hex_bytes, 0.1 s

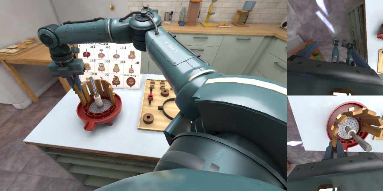R -288 322 422, 1 100 0, 99 -1 15, 11. L -438 170 -9, 0 100 0, 65 0 76, 110. Base. Head -50 41. Camera 512, 0 66 75, 100 0 0

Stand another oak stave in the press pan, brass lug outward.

800800800800800800EFC800800800800800800000800800800800800
